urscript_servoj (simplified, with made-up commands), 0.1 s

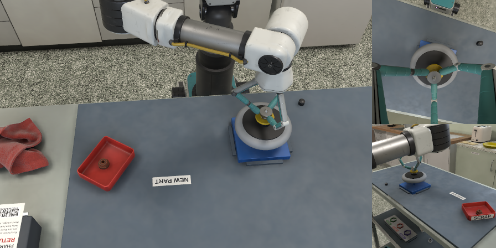R joints 105 18 -92 78 -81 93 167, 568 36 108, 0 0 -100, 27 96 0, 27, tips 0 -19 167, 17 10 167, -18 11 166. Torso joints 279. Camera 1155 -205 928, -58 4 -81, 9 100 -2
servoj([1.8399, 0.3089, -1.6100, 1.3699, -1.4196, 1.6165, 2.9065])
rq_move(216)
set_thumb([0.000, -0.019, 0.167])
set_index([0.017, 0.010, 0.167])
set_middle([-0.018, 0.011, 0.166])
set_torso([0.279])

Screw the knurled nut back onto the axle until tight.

servoj([1.8325, 0.3108, -1.6013, 1.3704, -1.4265, 1.6205, 2.7055])
rq_move(213)
set_thumb([0.000, -0.021, 0.167])
set_index([0.018, 0.010, 0.166])
set_middle([-0.019, 0.012, 0.166])
